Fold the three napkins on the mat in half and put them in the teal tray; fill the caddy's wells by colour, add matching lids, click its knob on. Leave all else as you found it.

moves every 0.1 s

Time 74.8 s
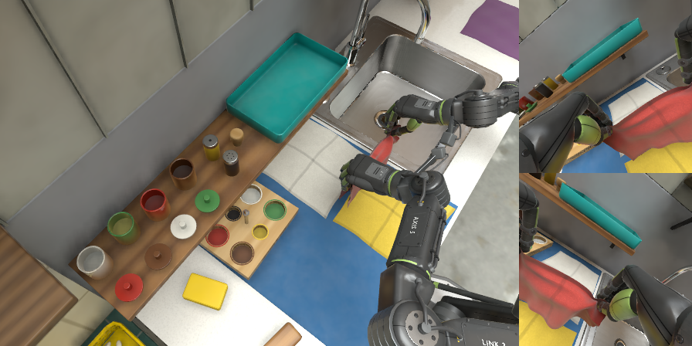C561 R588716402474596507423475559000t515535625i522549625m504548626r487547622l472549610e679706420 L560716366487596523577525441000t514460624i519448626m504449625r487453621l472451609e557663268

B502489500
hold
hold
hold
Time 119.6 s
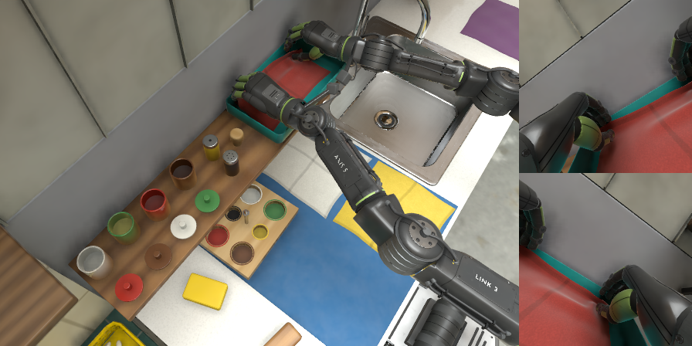C561 R524690446443576531439436547015t515532625i521561625m504562625r487562622l472564609e641679401 L496690410456576547561564453015t515468624i521438625m504438626r487438622l472436609e569670308

R503491498 L503491498
R503489498 L503489497
R503488498t500499500m500501501 L502488497i500499500m500499499
R503488498 L502488497
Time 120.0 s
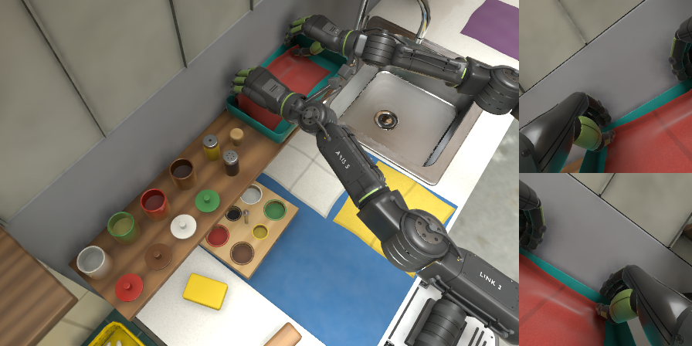C561 R524685446443576531439436547016t515531625i521562625m504562626r487563622l472565609e640676400 L496685410456576547561564453016t515469624i521438625m504438625r487437622l472435609e570668308

R504489498t500497500i500503501m500503500r500503500l500503500 L504489496t500503500i500497500m500497500r500497500l500497500
R508489496499500499500e503491503 L507490493499500499500
R514489492498500497500t500496500i500505501m500504500r500505500l500505500 L511489488498500498500t500505500i500496500m500495500r500495500l500495500
R522488487497500496500i500503500 L518488482497500496500
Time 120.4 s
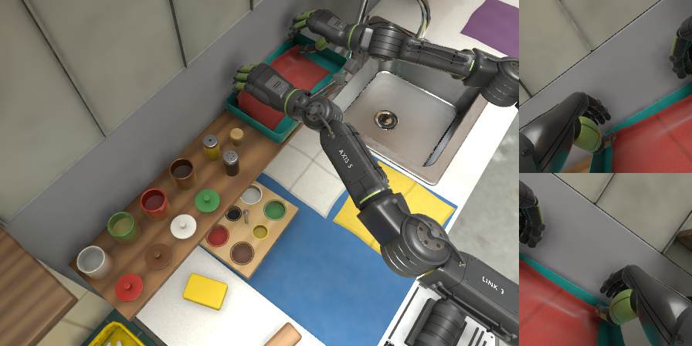C561 R527681444445578530438438548024t515528625i521566626m504566626r487567622l472569609e643673403 L499680407458578545562562452024t515473624i521434625m504434625r487433622l472431609e569664304

R529488483496500494500t500496500i500504500m500504500r500504500l500504500 L525488476496500494500t500505500i500495500m500495500r500496500l500496500
R534487480495500493500t500496500m500504500 L529487473495500493500l500497500
R535487478494500493500t500496500i500504500m500504500r500503500l501503500 L530488471494500492500t500505500i500495500m500496500r500496500l500496500e496480472
R533489480494500492500t500496500i500504500m500504500r500503500l501504500e518490511 L528490473494500492500
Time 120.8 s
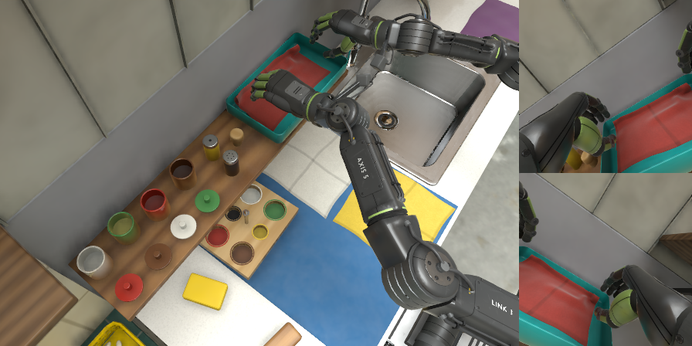C561 R542676435453585524433448553032t515523625i521570626m504571626r487571622l473573609e654670413 L511675395466585539568551448034t515478624i521428625m504429625r487429622l472426609e565655290

R530491482495499492500t500496500i500504500m500504500r500504500l500504500e517490509 L525492476494500493500t500505500i500496500m500496500r500495500l500495500
R523493487496499495500t500496500i500504500m500504500r500504500l500504500e512492507 L519494482495501495500
R515496491497500496500 L513496488497501496500
R507498495 L507498494m500499500
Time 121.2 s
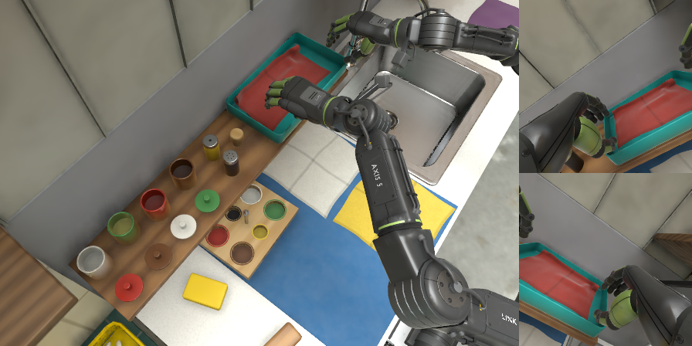C561 R551674430459589519429456555041t514519625i521575626m504575626r487575622l473577609e660666417 L518674388472589535571544445041t515481624i521425625m504425625r487424622l472422610e564650282

R502498498
hold
hold
hold
hold
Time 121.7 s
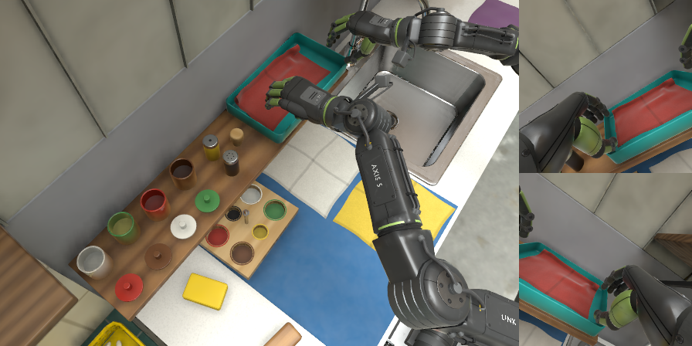C561 R550674430460590519429456555041t514519625i521575626m504575626r487575622l473577609e660666417 L518673388472590535571543445042t515482624i521425625m504425625r487424622l472422610e564650282

R502499498 L502499498
R501499498
hold
hold
hold
